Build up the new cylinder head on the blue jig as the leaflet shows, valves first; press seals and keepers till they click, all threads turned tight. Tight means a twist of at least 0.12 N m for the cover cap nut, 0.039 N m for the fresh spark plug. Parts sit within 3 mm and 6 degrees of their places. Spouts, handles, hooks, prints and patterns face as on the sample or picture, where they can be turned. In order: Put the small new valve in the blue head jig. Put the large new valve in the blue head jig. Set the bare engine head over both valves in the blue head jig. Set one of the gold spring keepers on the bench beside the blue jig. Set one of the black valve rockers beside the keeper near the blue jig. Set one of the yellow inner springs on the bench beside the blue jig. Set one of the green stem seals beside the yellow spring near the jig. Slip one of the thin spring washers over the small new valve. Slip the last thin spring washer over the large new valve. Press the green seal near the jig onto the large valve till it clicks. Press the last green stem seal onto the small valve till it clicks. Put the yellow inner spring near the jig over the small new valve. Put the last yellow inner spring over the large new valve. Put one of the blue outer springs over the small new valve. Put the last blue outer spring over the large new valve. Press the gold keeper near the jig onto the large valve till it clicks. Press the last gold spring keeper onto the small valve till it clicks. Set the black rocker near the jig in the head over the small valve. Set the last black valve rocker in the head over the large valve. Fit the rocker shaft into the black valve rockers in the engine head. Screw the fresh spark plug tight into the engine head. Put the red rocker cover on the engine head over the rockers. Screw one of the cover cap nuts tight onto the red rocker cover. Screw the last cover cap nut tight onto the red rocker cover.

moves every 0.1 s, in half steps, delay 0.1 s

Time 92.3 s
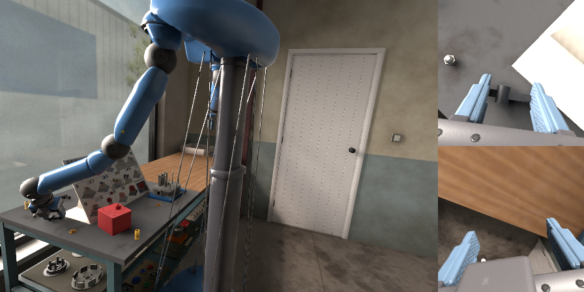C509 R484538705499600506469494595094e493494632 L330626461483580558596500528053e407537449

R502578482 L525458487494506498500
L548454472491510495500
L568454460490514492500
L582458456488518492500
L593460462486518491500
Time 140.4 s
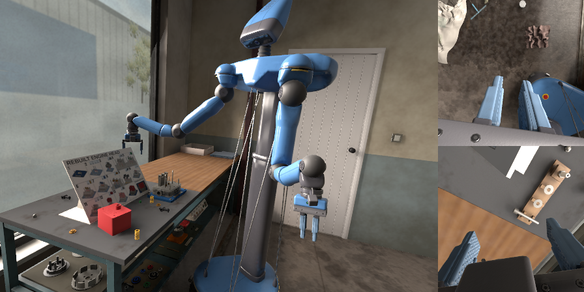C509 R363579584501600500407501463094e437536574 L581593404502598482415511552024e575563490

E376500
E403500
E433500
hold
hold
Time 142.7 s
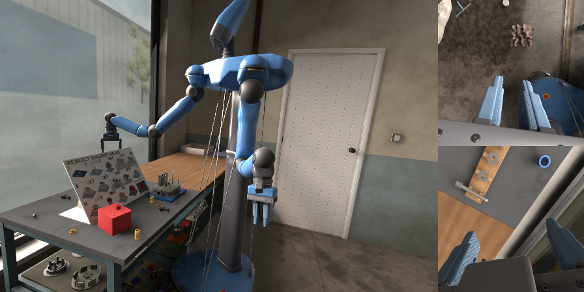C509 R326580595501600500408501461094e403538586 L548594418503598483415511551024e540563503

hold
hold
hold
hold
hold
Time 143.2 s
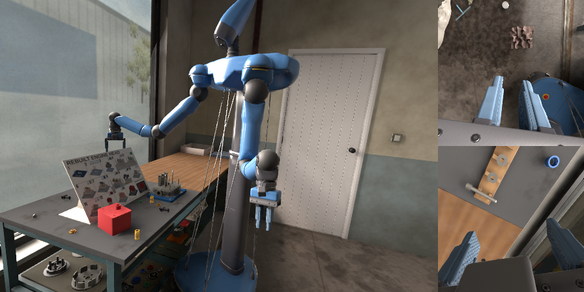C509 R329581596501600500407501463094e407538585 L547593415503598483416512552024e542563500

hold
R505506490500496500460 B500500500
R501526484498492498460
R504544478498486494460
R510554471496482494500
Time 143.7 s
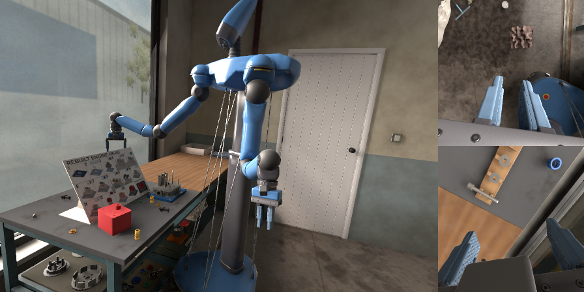C509 R331582595501600499408501460094e407539585 L548594415502598482415511552024e542563501

R517562464494476495460
R523568458492470495465
R522572454490468495500
R518572454490470495500
R515570461492472495500
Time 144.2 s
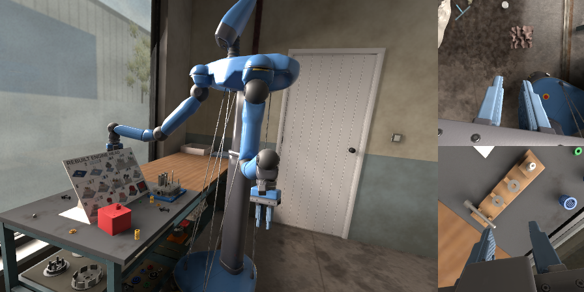C509 R335600585508599493421502439041e409542582 L548593416502598482416511552024e542563501

R513564467492476495500
R510554477494480497500
R507542485494484499500
R505530490496490500500
R502520496498496500500
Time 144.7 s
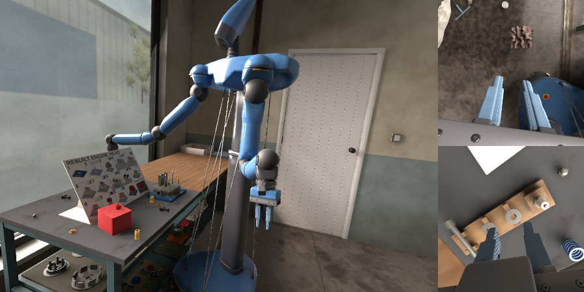C509 R338616577514598489436501423035e407540580 L547593416502598482416511552024e542563501

R500510498
hold
hold
hold
hold
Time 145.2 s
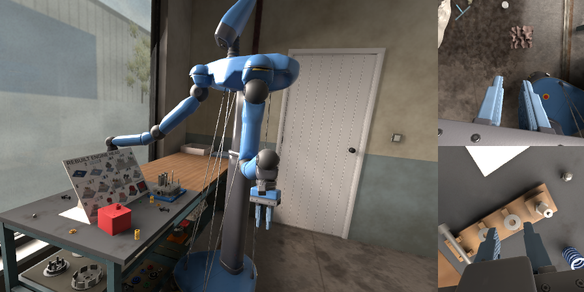C509 R338619576515598488437500422035e406539579 L548593416502598482416511552024e542563501

hold
R502498504
R502496506
R502496504
hold
hold
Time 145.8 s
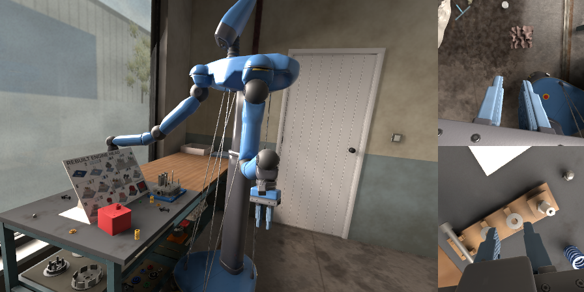C509 R339619577515598488437500422035e407540580 L548593416502598482416511552024e542563501

hold
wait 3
R496510496
R492522495
R494526495
R496524498
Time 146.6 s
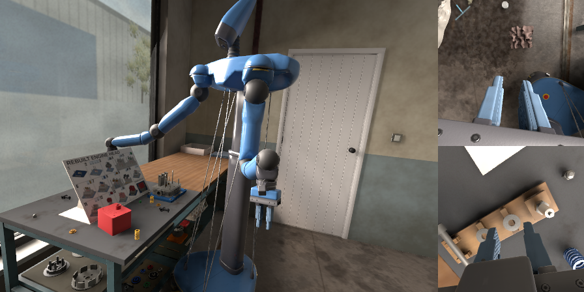C509 R338622576515598488437500422035e405537580 L548593416502598482416511552024e542563501

R498520500
R500514500
hold
hold
R500500500500500500465
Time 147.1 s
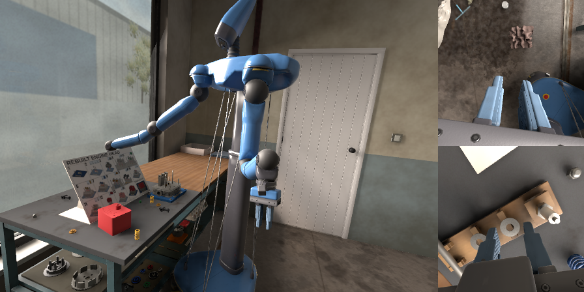C509 R337626576515598488437500422035e401533580 L548593416502598482416511552024e542563501

hold
hold
hold
hold
hold
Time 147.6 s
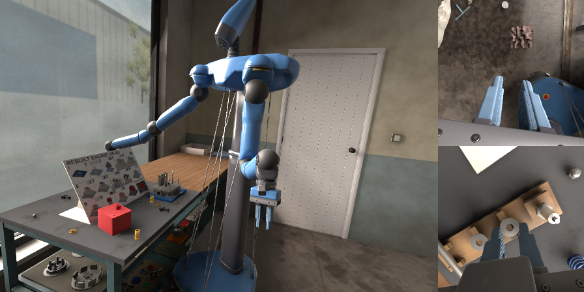C509 R337626576515598488437500422023e401533580 L548593416502598482416511552024e542563501

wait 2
R500494500e500494500 L500496500
R500482500e500482500 L500482500e500484500
R500466500e500468500 L500466500e500468500
R502454502e504464500 L500454500e500460498
R502446502e510468501 L502448500e500458496
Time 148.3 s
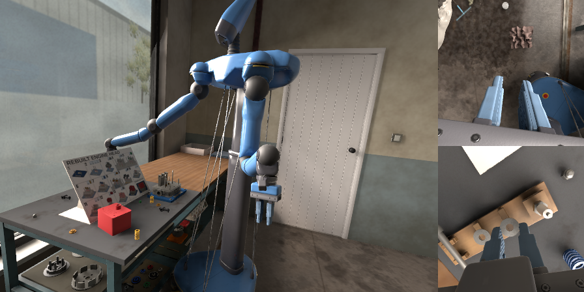C509 R337621576515598488437500422023e401530580 L547588416502598482416511552024e542560501

R502450500e508466499 L502452502e500458498
R502458500e500458500 L500458500e500458500
R500462500e494452500 L500462500e500458502
R500470500e488444501 L500470500e500458504
R500486500e490464501
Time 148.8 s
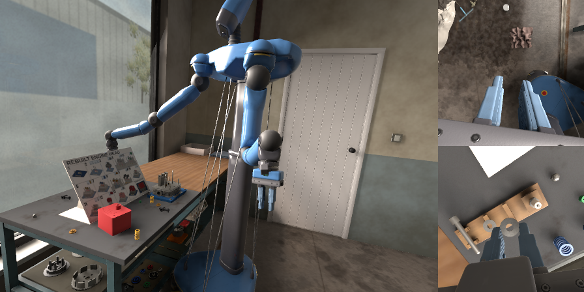C509 R337608576515598488437500422023e402519580 L548576416502598482416511552024e542548500

R500496500
hold
hold
hold
R510490501500504500500 L500498500
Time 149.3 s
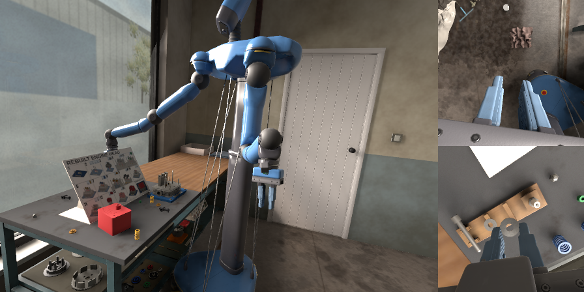C509 R337607576515598488437500422023e401515580 L548575416502598482416511552024e542545501

R522482504500510500500
R541484509502518502500
R555484511504524502500
R571486512504530502500
R577486514504534502500
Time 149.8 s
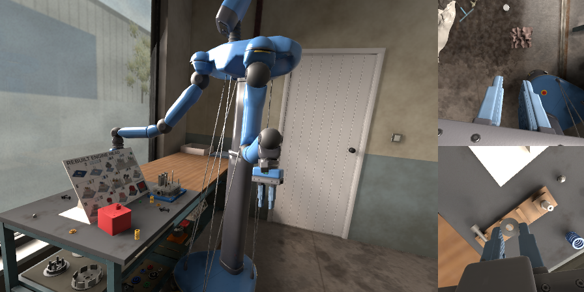C509 R347603578511599488426500432023e416528580 L547575416502598482416511552024e542545501

R581488511504536502500
R581488509504538502500
R581488505504538502500
R580486501506536501500
R578484494506536501500
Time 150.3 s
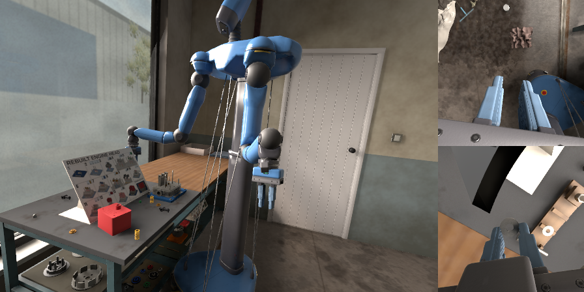C509 R368600580505599490408500461023e443541579 L548575416502598482416511552024e542545501

R575482486506536501500
R572482476506536501500
R568484468506536501500
R563484459506536501500
R560484451506536501500
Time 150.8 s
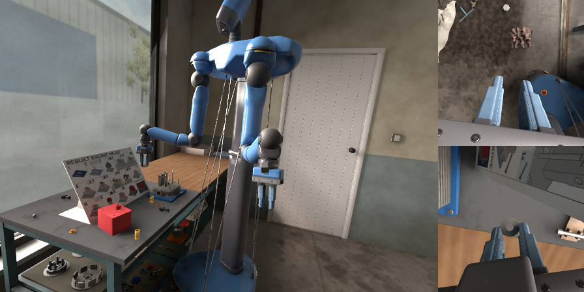C509 R388595574500600495400500495023e466545577 L548575416502598482416511552024e542545501

R556486445504536502500
R551486442504536502500
R549488440504536502500
R549490440504536502500
R552492446502536504500
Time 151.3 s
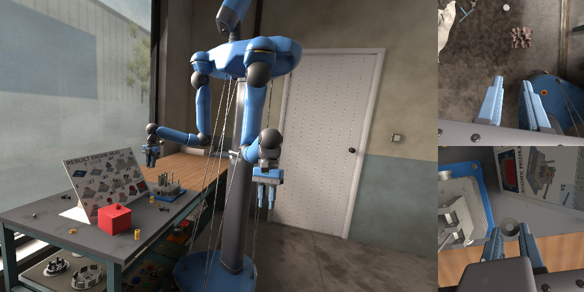C509 R403591558497600502404496529023e479544580 L548575416502598482416511552024e542545501

R556492453498536504500
R559492467495536506500
R561492483491534507500
R562492499489534507500
R561492509486534505500
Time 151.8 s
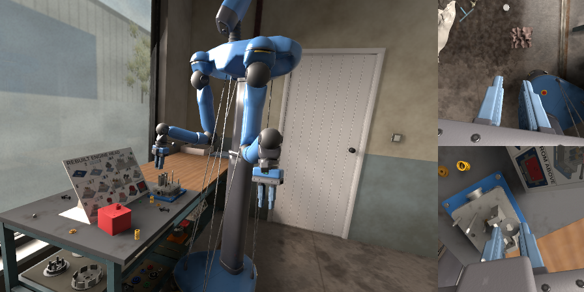C509 R419589549492600500419493558023e489542590 L547575416502598482416511552024e542545501

R556492517484530505500
R550494520484526505500
R542500519486522503500
R531508515490518503500
R521514510494512502500
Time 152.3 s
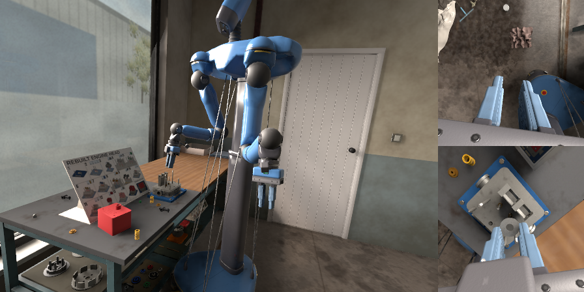C509 R432588554486599490437499578023e507533601 L548575416502598482416511552024e542545501

R511516507496506500500
R504512504498502500500
hold
hold
hold
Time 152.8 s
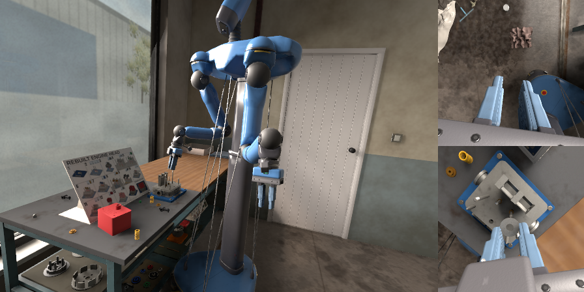C509 R435591555485598489441500580023e512529604 L548575416502598482416511552024e542545501

R498514500
R498530498
R500540498
R500544500500500498500
R500546500
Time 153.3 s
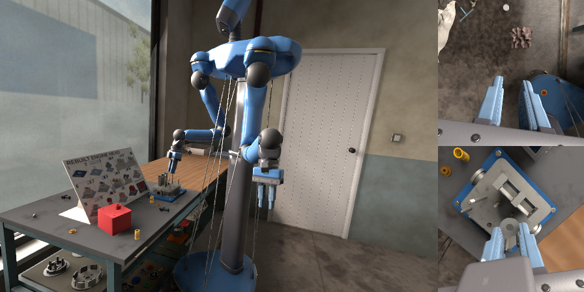C509 R435598555485598489440500580023e511530603 L548575416502598482416511552024e542545501

R500546500
R500544500
R500542500
R500534500
R500524500
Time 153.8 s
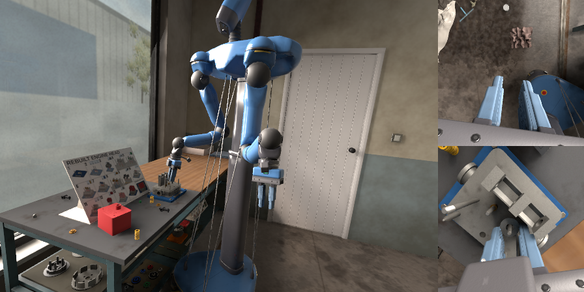C509 R434610555486598489441501580023e509532602 L548575416502598482416511552024e542545501

R500516500
R500512500
hold
hold
hold
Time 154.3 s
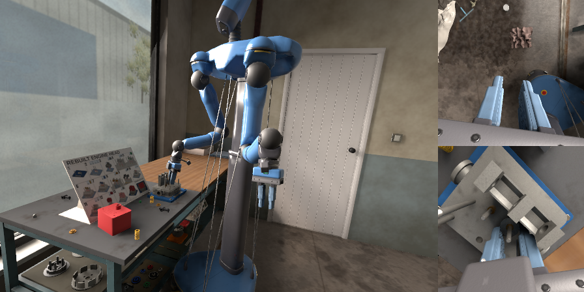C509 R434613555486598489441501580023e508532601 L548575416502598482416511552024e542545501

R500502500
R500504500500500500510
R500502500500500500504
hold
hold
hold
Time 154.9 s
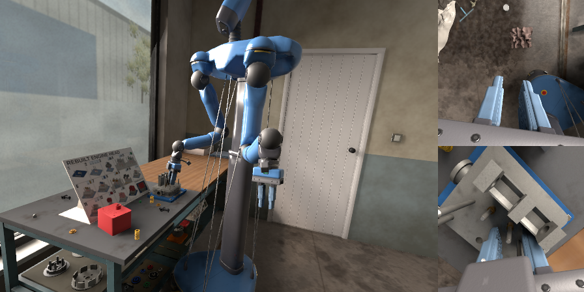C509 R435614555486598489441501580033e508532601 L548575416502598482416511552024e542545501

hold
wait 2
R500500500
hold
hold
R500484500
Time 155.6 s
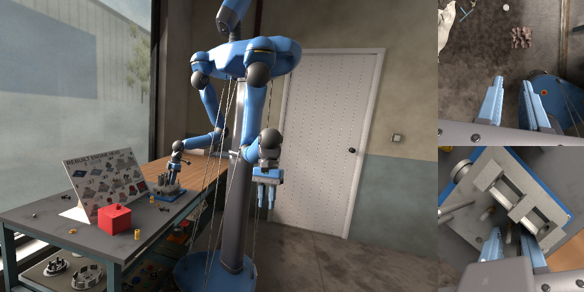C509 R434614555486598489441501580027e508532601 L548575416502598482416511552024e542545501

R500466500
R500448502
R500430500500500500508
R500412500502502500500
R492408499504502500500
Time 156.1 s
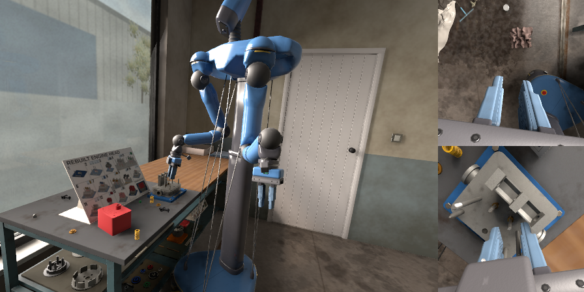C509 R434603555486598488441501580027e510531602 L548575416502598482416511552024e542545501

R461436495512510499500
R429472490520518498500
R409498491526524498500
R402510500526526496500
R403516518520526496500
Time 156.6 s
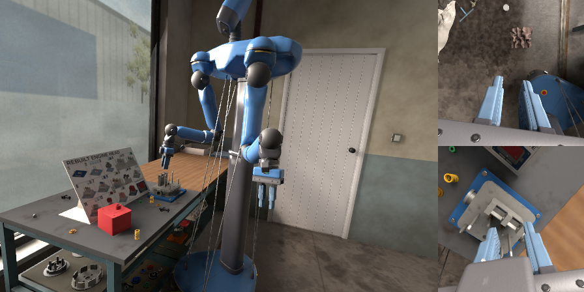C509 R422589554486599504451490586035e496539595 L548575416502598482416511552024e542545501

R411516537512526497500
R425520558504526500500
R434522574496524502500
R440528579492524505500
R440532577491522507500
